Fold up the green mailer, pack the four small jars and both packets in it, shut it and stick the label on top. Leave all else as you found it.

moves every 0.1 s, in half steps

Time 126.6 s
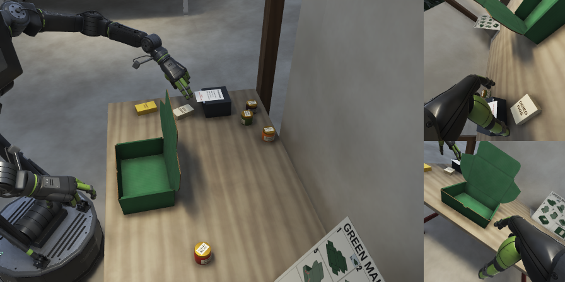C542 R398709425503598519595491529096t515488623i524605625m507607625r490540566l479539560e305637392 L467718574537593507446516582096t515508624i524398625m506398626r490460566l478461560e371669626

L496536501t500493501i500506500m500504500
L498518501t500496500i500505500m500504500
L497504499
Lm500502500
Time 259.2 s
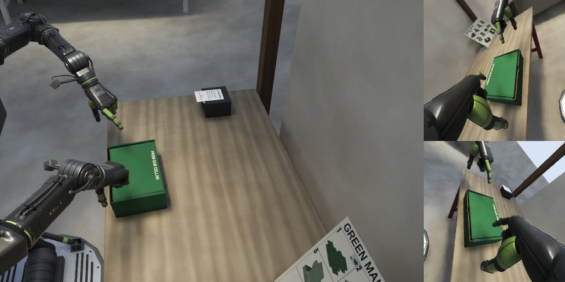C542 R428705431504600507537492593056t515500624i527602625m506540564r490538559l479538555e392648335 L405706509507600496425508565069t516498625i510370607m506460564r491462559l479462555e332651582

Li502504503m500501503r500500502l500500501
Lt499511499i511527518m499488542r500499505l500499505
Lt500514498i512521516m500439561
Lt500511498i508514510r500499503l500499503
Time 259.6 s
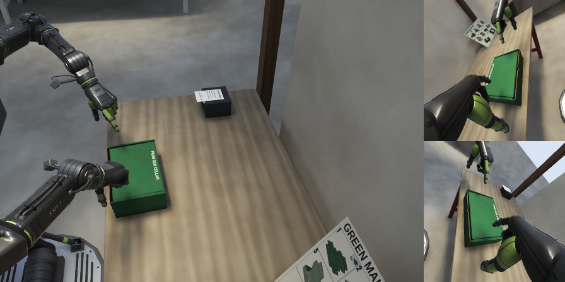C542 R428705431504600507537493593056t515500624i527602625m506540564r490538559l479538555e392648335 L405706509507600496425508565075t515508624i519388621m505449608r491461563l479462558e332651582

Li505506503
Lm501481500r500499501
Lm501491499
Lr499499501
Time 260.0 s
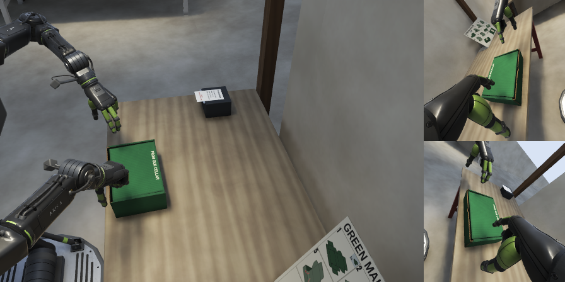C542 R428705431504600507537493593056t515500624i527602625m506540564r490538559l479538555e392648335 L405706509507600496425508565096t515512623i524394624m506396625r491460564l479461559e332651582

Lr499500502
hold
Lr500500501 B504500505
B515502518
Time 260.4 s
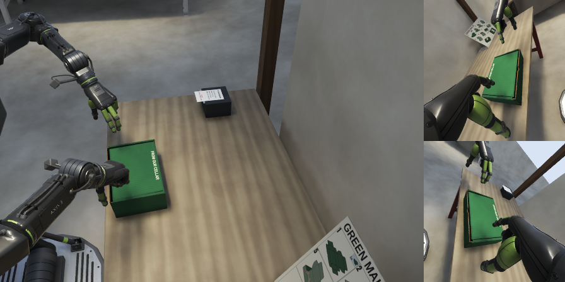C542 R428705431504600507536492593056t515500624i527602625m506540564r490538559l479538555e393648336 L405706509507600496424508565096t515512623i524394624m506393625r490460566l479461559e332651582

B529504534
B539505546
B544506552
B544506551
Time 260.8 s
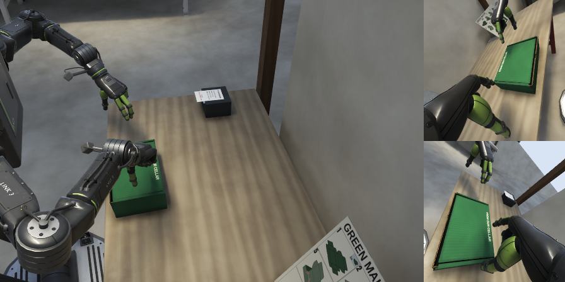C542 R447705454502600507522493597056t515500624i527602625m506540564r490538559l479538555e421648352 L413706528507600497416508553096t515512623i524394624m506393625r490460566l479461559e330652588

B538505544
R491494496 B527504532
B512502515
hold
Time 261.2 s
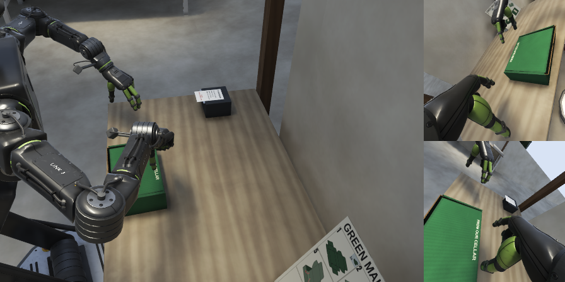C542 R456705468502600507515493599056t515500624i527602625m506540564r490538559l479538555e441647366 L415706539507600497412508546096t515512623i524394624m506393625r490460566l479461559e327651592

hold
hold
hold
hold
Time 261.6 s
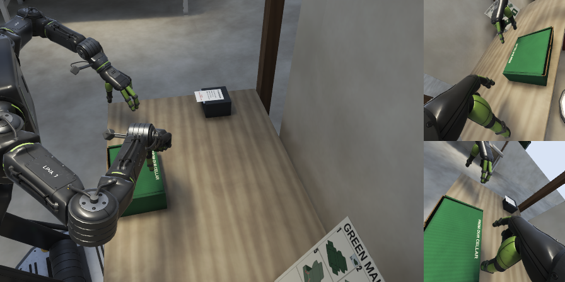C542 R455705467502600507515492599056t515500624i527602625m506540564r490538559l479538555e441648366 L414706537507600497412508547096t515512623i524394624m506393625r490460566l479461559e327651592

hold
hold
hold
hold
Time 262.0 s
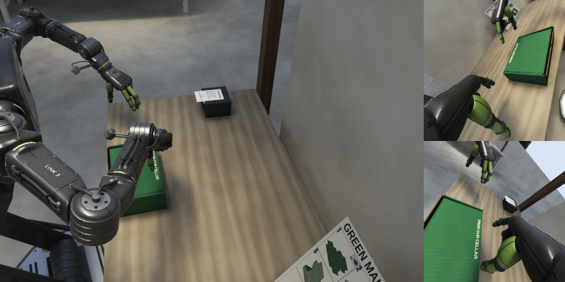C542 R455705467502600507515493599056t515500624i527602625m506540564r490538559l479538555e441648366 L414706538507600497412508547096t515512623i524394624m506393625r490460566l479461559e327651592

L529502523499490488500t500497501i500505501m500504500
L564508548496478476500t500489501i500515501m500513500
L574510555495474473500t500488501i500515501m500513500
L572508554495476473500t500488500i500512500m500513500
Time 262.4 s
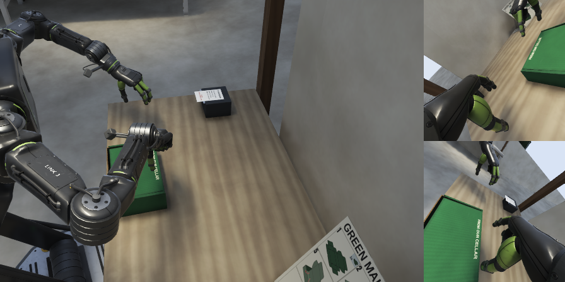C542 R455705467502600507515493599056t515500624i527602625m506540564r490538559l479538555e441648366 L428708547523597497408523533079t515501625i524409625m506406625r490460566l479461559e328654592

L572508554496476471500t500489500i500511500m500513500
L573508552496474471500t500488500i500512500m500512500
L573508552496474471500t500487500i500510500m500512500
L575508553496474471500t500496500i500501500m500501500
